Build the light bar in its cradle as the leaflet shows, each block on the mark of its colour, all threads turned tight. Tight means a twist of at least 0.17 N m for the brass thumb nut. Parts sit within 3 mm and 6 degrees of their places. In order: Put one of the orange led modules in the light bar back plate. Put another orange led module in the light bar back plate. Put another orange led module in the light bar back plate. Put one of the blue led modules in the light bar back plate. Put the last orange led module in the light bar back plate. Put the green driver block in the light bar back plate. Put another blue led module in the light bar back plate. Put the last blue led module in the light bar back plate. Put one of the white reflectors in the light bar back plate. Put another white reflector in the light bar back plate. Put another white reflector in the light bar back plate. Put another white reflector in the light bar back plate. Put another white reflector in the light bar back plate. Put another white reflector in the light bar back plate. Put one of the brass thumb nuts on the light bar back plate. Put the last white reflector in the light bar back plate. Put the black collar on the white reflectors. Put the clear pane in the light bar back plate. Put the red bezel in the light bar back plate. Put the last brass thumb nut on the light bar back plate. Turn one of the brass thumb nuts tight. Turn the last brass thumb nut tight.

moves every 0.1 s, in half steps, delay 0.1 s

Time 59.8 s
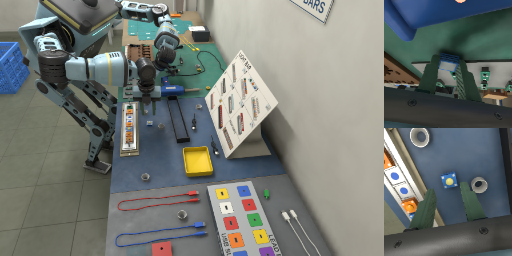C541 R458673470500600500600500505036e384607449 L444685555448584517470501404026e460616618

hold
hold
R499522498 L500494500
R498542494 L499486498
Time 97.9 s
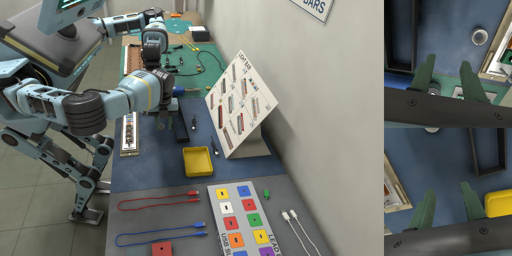C541 R476667444500600500599500515038e432601381 L463669503500600500401500484038e455608579

R487502565 L546500593
R488508564 L546500593
R488520554 L546504593
R493524543 L547500592
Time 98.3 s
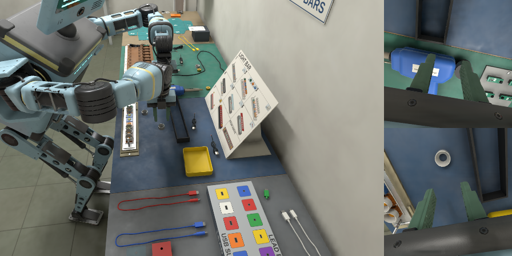C541 R473668458500600500599500515038e437600391 L472669523499600500401500484038e446609595

R495528524 L546500593500502500500
R499526508 L546500593e463500543
R500516500 L546500593
L547498592
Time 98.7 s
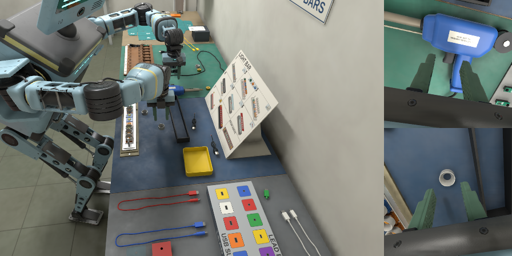C541 R472674464500600500599500515038e440603396 L482669544499600500401499485038e438610606

L547500595
L547500595
L546500593
L546500593
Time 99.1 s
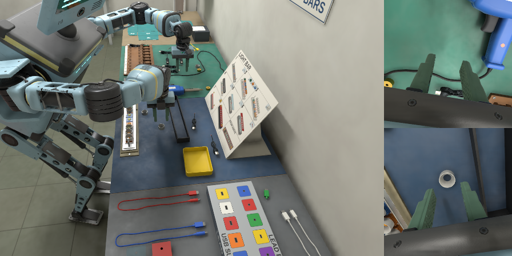C541 R472675464500600500599500515038e440603396 L492669564499600500401499485038e432612612

L546500593e494496505
L546500593
L547500592
L546502593
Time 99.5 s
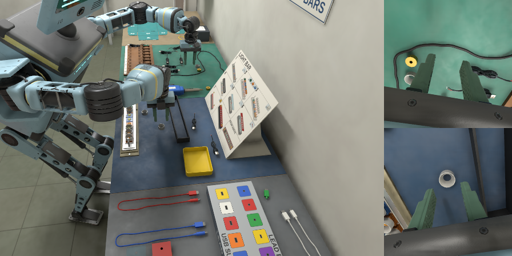C541 R472674464500600500599500515038e440603396 L502669585499600500401499485038e431612613

L545506592
L541514584
L531528557
L516538528
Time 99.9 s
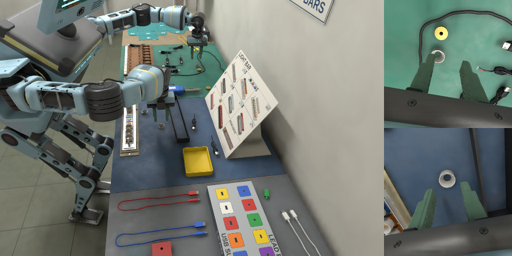C541 R472675464500600500599500515038e440603396 L512671605499600500401499485038e436614609

L507528510
hold
hold
hold
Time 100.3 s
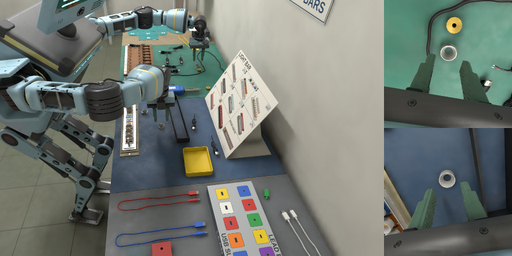C541 R472675464500600500599500515038e440603396 L514676609499600500401499485038e438616607

R498522501 L499522498
R498542504500498500500 L499544496
R500548503 L500550497500498500500
R500542500 L502540499
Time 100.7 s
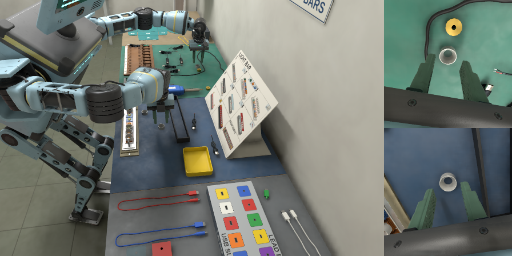C541 R471679465500600500599500515038e441605396 L514680608499600501401499485038e438618607

R500526500 L500526500
R500512500 L500510500
L500504500
hold
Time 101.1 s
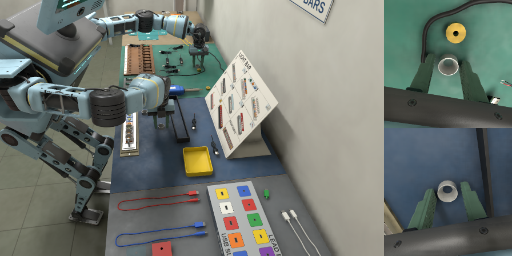C541 R472685465500600500599500516038e441609397 L514686608499600501401499484038e438620606

hold
R500500500500500500486 L500498500500500500486
hold
hold
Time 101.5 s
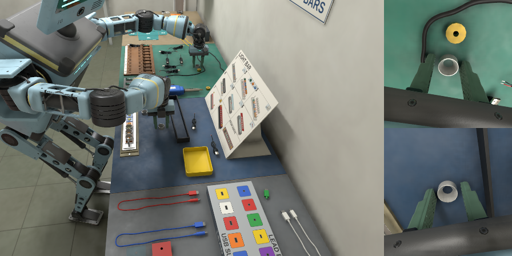C541 R472685465500600500599500516036e441609397 L514687608499600501401499484038e438620606

hold
hold
hold
R500484500 L500474500
R500464500 L499444496
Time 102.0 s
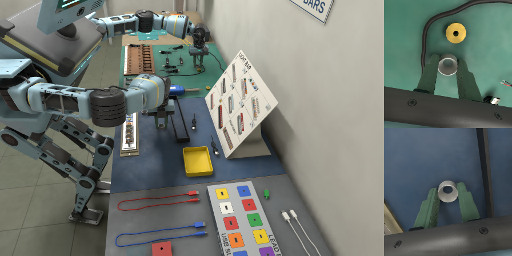C541 R472685465500600500599500516027e441609397 L514686608499600501401499484027e438620606

R503446498 L489422478
R509436496 L479422459e482458519
R524436489 L465446434e477466523
R540446480 L455474414e473486523
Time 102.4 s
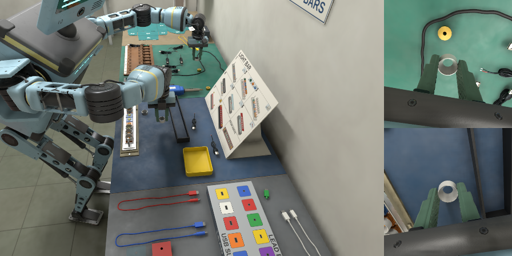C541 R474671464500600500599500516027e440603396 L510670599500600501401500484027e434612611

R557466472 L451492406
R566484468 L450500405
R569496465e503506508 L449502403
R569500465e507504515 L449502403
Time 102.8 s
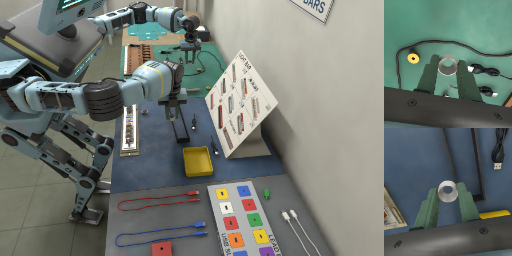C541 R486666458500600500599500516027e440602396 L500669582500600501401500484027e431612613

R566500468 L449500403
R561500471 L451500402
R549502475 L449502403e519492483
R535500483 L450500405
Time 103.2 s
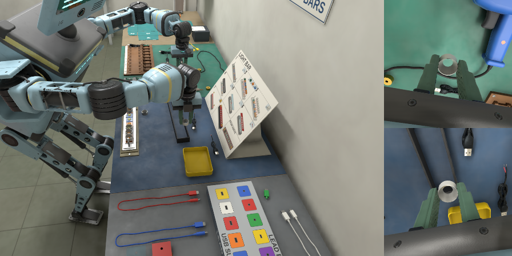C541 R499667451500600500599500516027e441604400 L489669560500600501401500484027e432612612

R518500491 L450500405
L449500403
R500500500 L450500405
L450500405e539488453
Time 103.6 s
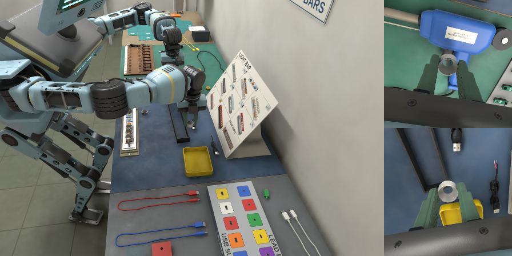C541 R503667449500600500599500516027e442605402 L478669540500600501401500484027e438610606

L450500405e540486447
L450500405e543492437
L450500405e542494433
L450500405e542494423
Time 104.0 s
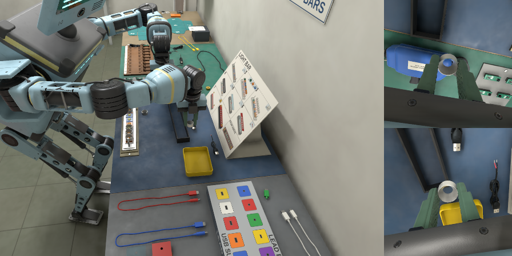C541 R503667449500600500599500516027e442605402 L467669519500600501401500484027e447608594

L450500405e538494418
L447500404e535490413
L449498403
L450500405
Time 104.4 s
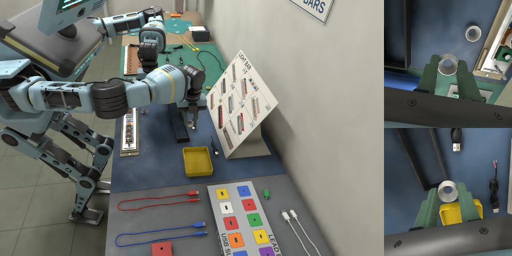C541 R503666449500600500599500516027e442605402 L455669495500600501401500484027e457606571

L450500405
L450500405
L451500406
L451500409
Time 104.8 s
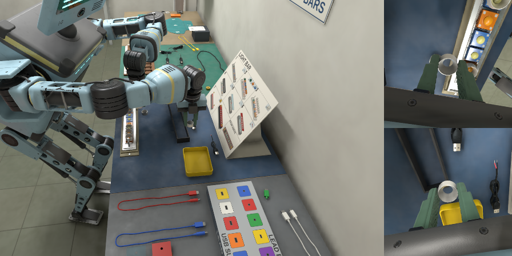C541 R503666449500600500599500516027e442605402 L444669474500600501401500484027e460606549

L458500421
L470500440e492494436
L483500468
hold
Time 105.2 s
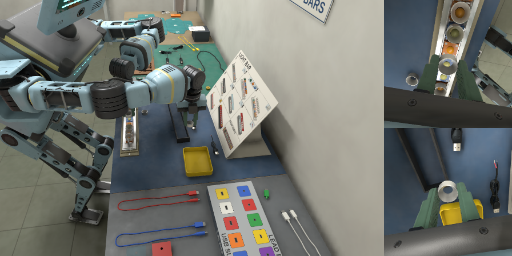C541 R503666449500600500599500516027e442605402 L438669462500600501401500484027e459606536

L500502500500500500500
L501500502
L500502500
L500516500
L501534502
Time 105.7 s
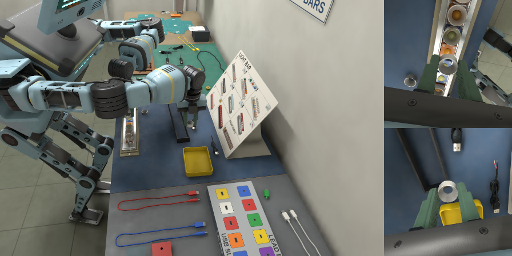C541 R503666449500600500599500516027e442605402 L437669461500600501401500484027e458605534

L503538500
L500534500
L500526500
L500518500
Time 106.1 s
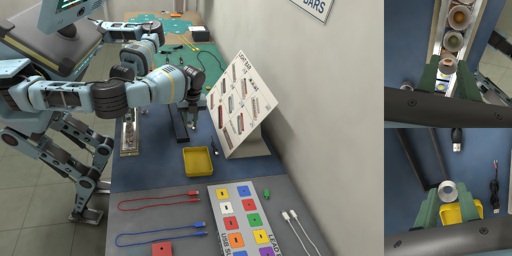C541 R503666449500600500599500516027e442605402 L437676461500600501401500484027e459610534

L500510500
L500504500500500500511
hold
hold
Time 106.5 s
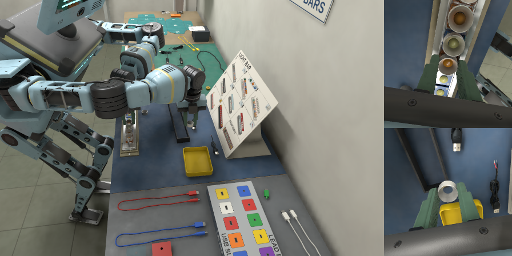C541 R503666449500600500599500516027e442605402 L437679461500600501401500484032e459611534

hold
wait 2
L504474505500500500496
L508448514
L525450543500498500500
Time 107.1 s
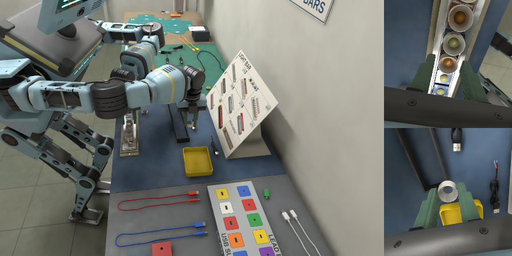C541 R503667449500600500599500516027e442605402 L438677462500600501401500484036e459610534

L543468573500496500500
L555484592500494500500
L555496596500494500500
L554502594501496502500e491496600
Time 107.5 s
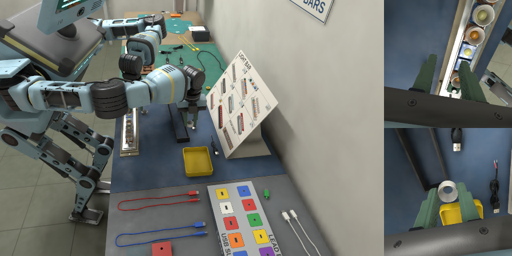C541 R503666449500600500599500516027e442605402 L446669475500600500402500481034e460606550

R496500501 L554500594501496502500
R473500508 L556498593500494500500
R449498516 L556500593502494499500
R424500523 L554502594502496499500
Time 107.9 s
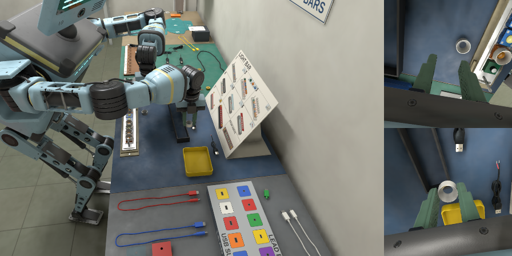C541 R500667450500600500599500516027e442605400 L458669496499600500403499478034e457606573

R407502526 L554500594500496500500
R401502528 L554500594500494500500e463500573
R401500528 L555500592500494500500
R399500529e488478484 L556500593502494499500
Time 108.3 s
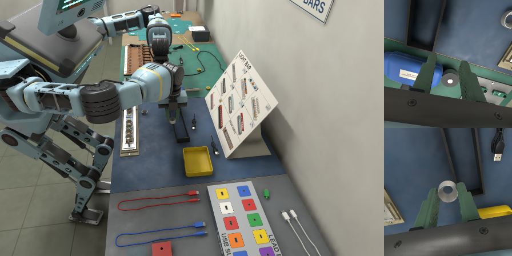C541 R482667456501600500599499516027e438601392 L470669517499600500403499474034e449608590

R399502529 L554500594
R399502529 L554500594500496500500
R400502531 L554500594500494500500
R402502529 L556500593502494499500
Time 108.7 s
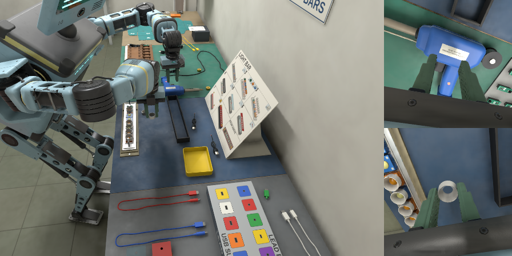C541 R460667462501600500599499516027e436598390 L481669537499600500404499471034e441610602

R405500527e502482516 L556500593502496499500e478500524
R421500522e503482520 L556500593500496500500e482498519
R441502518 L556500593500494500500
R469502509 L556500593502494499500
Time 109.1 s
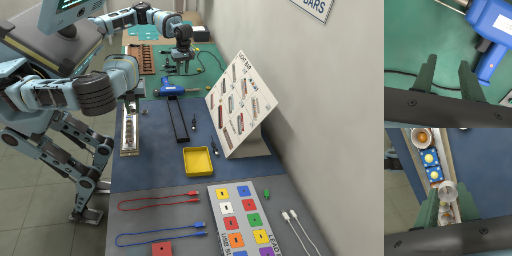C541 R438667468501600500599500516027e437594393 L495669560499600500406499467034e435611609

R492500503 L554500594502494499500
L554500594
L554502594502496499500
R500500500 L555506592502494499500
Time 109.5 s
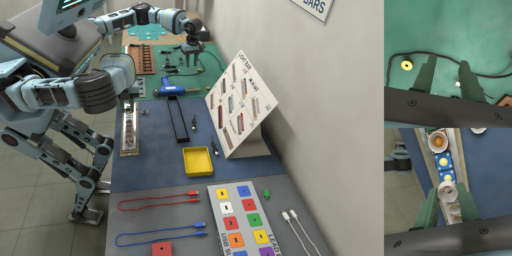C541 R436668469500600500599500516027e437594394 L505669579499600500407499463034e435612609

L553512586502494499500
L536528558
L520538530500498497500e512508489
L507528510e505504496
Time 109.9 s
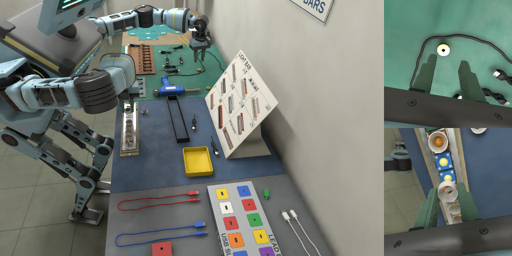C541 R436668469500600500599500516027e437594394 L515672596499600501408499460034e439614605

L502508503
hold
hold
R500520500 L499522496
